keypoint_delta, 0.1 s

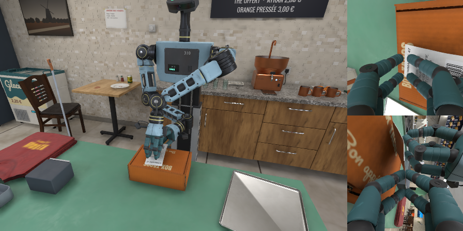R -71 458 699, -68 17 -71, -12 -99 -12, 0, tips 18 -5 131, 19 6 131, -19 4 130, -19 -6 130. L -79 455 606, -9 93 -36, 22 37 90, 5, tips 19 10 131, 19 -10 131, -19 -10 131, -19 10 131. Base. Camera 1364, 1 41 91, 100 -2 0

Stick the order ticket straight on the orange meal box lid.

R500499500501505501500496500t500513494i500480489m500483490r500517491 L500519500501501505499498496t500500500i500500500m500500501r500500500 B500500500
